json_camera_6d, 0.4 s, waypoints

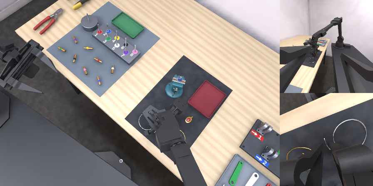R 71 142 760, -2 33 94, -70 -68 22, 13. L -255 -33 534, 85 52 -7, -52 83 -19, 66. Camera 771, 4 -37 -93
{"right": {"position": [0.071, 0.142, 0.760], "rotation": [-0.716, 0.653, -0.245, -0.697, -0.681, 0.223], "gripper": 0.013}, "left": {"position": [-0.255, -0.033, 0.534], "rotation": [0.040, -0.202, -0.979, -0.524, 0.830, -0.193], "gripper": 0.066}}

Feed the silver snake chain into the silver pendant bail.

{"right": {"position": [0.070, 0.143, 0.763], "rotation": [-0.716, 0.652, -0.248, -0.698, -0.679, 0.228], "gripper": 0.013}, "left": {"position": [-0.255, -0.033, 0.534], "rotation": [0.040, -0.201, -0.979, -0.524, 0.830, -0.191], "gripper": 0.066}}
